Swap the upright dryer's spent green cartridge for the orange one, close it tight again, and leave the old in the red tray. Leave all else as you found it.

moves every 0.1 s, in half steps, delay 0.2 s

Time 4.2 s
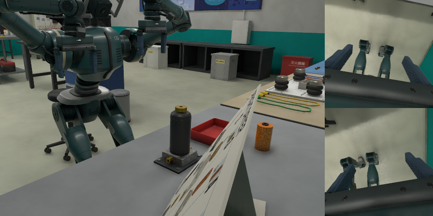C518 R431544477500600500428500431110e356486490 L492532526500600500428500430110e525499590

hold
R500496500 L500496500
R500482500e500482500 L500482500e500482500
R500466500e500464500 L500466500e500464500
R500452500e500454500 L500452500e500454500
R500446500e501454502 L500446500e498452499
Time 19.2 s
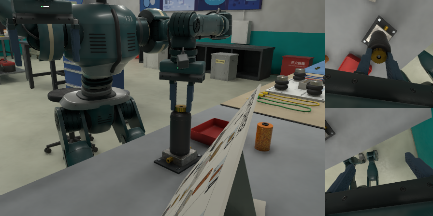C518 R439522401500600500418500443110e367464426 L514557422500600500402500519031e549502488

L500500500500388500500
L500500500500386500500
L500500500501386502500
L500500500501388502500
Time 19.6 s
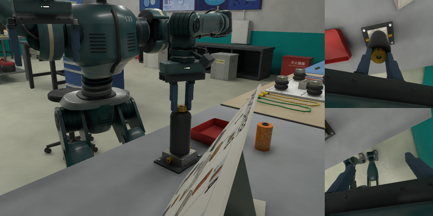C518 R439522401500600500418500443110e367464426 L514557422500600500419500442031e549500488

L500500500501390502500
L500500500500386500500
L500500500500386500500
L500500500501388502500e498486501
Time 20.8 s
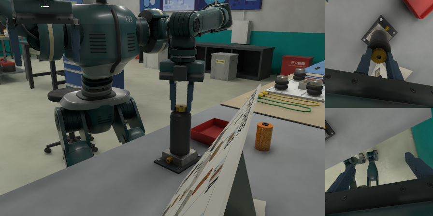C518 R439522401500600500418500443110e367464426 L514556421500600500600500498031e548495489

L498500501501388502500e496484499
L498500501501388502500
L498500501501388502500
L498500501501386502500
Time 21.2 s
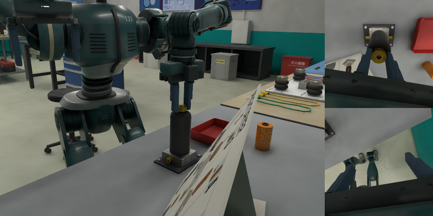C518 R439522401500600500418500443110e367464426 L514556421501600500560500580031e547492489

L498500501501388502500
L498500501501386502500
L498500501501388502500
L498500501501390502500
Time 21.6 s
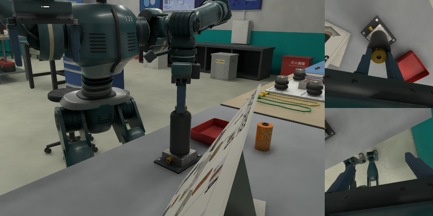C518 R439522401500600500418500443110e367464426 L514556421501600500491500600031e547490489

L498500501501396502500e492480500
L498500501501434502500
L498500501500474500500
hold
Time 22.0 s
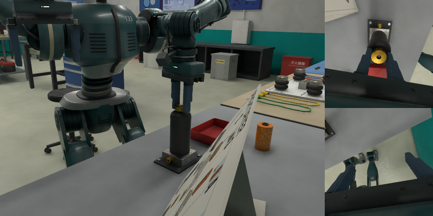C518 R439522401500600500418500443110e367464426 L514556421500600500430500571031e545486489

hold
L498500501501502502515
L498500501501502502507
L500500500500500500500
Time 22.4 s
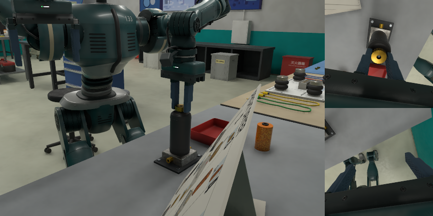C518 R439522401500600500418500443110e367464426 L514556422500600500428500570034e545486489

hold
L500500500500508500500
L500500500500548500500
L502500499500588500500
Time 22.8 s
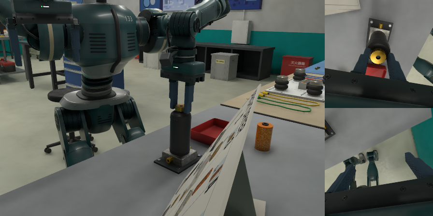C518 R439522401500600500418500443110e367464426 L514556422500600500430500571038e545486489

L502500499499608498500
L500500500498612499500
L500500500498614501500
L500500500500612500500
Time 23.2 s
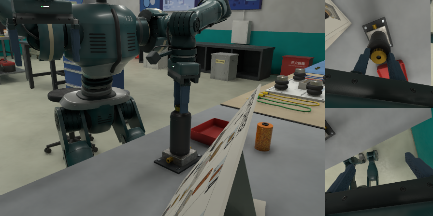C518 R439522401500600500418500443110e367464426 L514556422500600500495500600038e547490489

L502500499499612498500
L500502500499612498500
L500500500498612501500
L500500500500614500500
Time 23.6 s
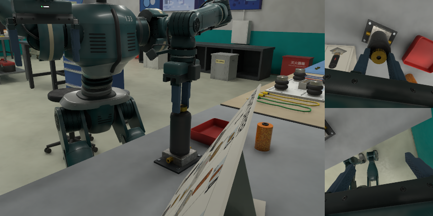C518 R439522401500600500418500443110e367464426 L514556421500600500570500571038e548493489

L502500499500614500500
L500500500500614500500
L500500500498612501500
L500500500498612499500e499500498
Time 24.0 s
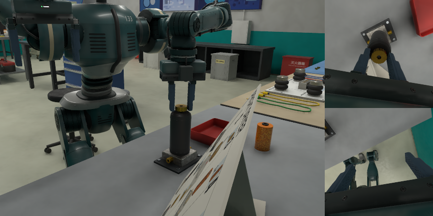C518 R439522401500600500418500443110e367464426 L514556422500600500600500495038e548496489

L500500500499612498500
L498500501500612500500
L500500500500610500500
L502500499500612500500
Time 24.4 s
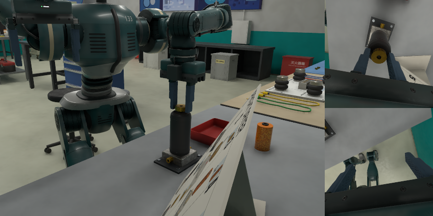C518 R439522401500600500418500443110e367464426 L514556422500600500564500423038e549497489

L500500500500614500500
L500500500498614501500
L500500500498612501500
L500500500499614498500
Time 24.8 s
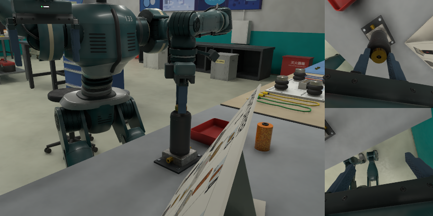C518 R439522401500600500418500443110e367464426 L514556422500600500476499403038e549499489

L500500500499612498500
L500500500500612500500
L500500500500612500500
L500500500499612498500
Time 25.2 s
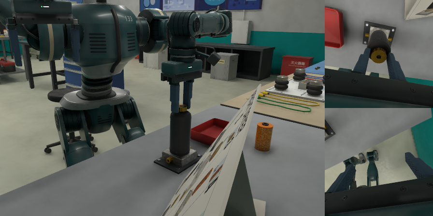C518 R439522401500600500418500443110e367464426 L514556422500600500417500445038e549501489

L500500500499612498500
L500500500500604500500
L500500500500564500500
L500500500500524500500
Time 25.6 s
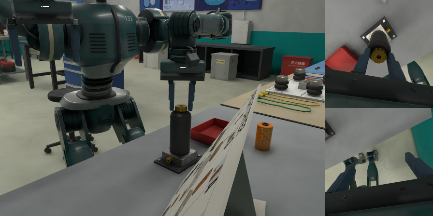C518 R439522401500600500418500443110e367464426 L514556422500600500403500523038e549503488

Le501494502
L500500500500500500489
hold
hold
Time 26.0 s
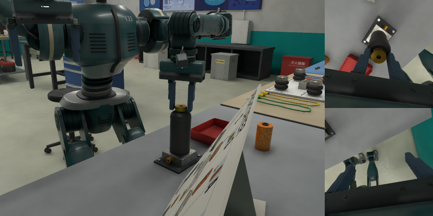C518 R439522401500600500418500443110e367464426 L514556422500600500406500533031e549502488

hold
L500502500500492500500
L500502500500452500494
L500500500500412500500
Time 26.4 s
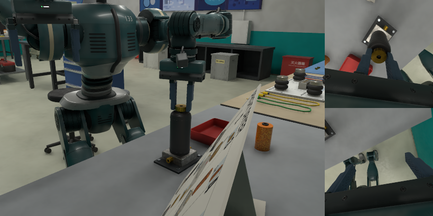C518 R439522401500600500418500443110e367464426 L514556422500600500404500527031e549502488

L500500500500392500500
L500500500501388502500
L500500500501388502500
L500502500501386502500e498488499
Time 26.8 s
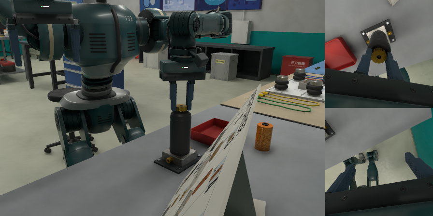C518 R439522401500600500418500443110e367464426 L514556422500600500408500460031e549501488

L500502500501386502500
L500502500501388502500
L500502500501386502500
L500502500500388500500
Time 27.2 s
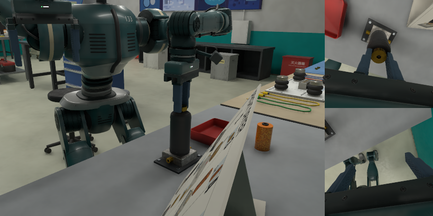C518 R439522401500600500418500443110e367464426 L514556422500600500469500405031e549499489

L500502500500386500500
L500502500501388502500
L500502500501388502500
L500502500501388502500
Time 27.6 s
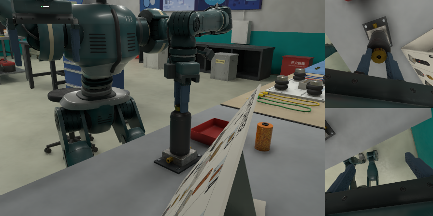C518 R439522401500600500418500443110e367464426 L514556421500600500549500413031e549498489

L500500500502388501500
L498502501502388501500e496486499
L498502501501388502500
L498502501501388502500
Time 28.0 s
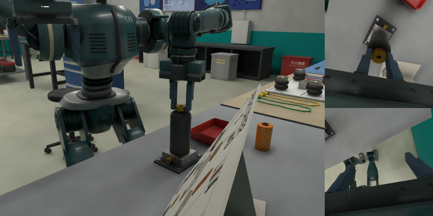C518 R439522401500600500418500443110e367464426 L514556421500600500598500478031e548496489

L498502501501388502500
L498502501501388502500
L498502501501388502500
L498502501501386502500
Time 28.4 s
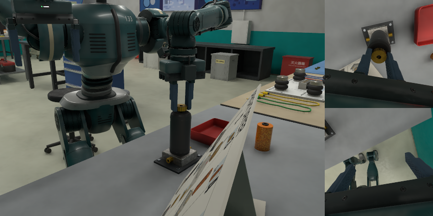C518 R439522401500600500418500443110e367464426 L514556421501600499576500565031e548493489

L498502501501386502500e494482500
L498502501501388502500
L498502501501388502500
L498502501501390502500
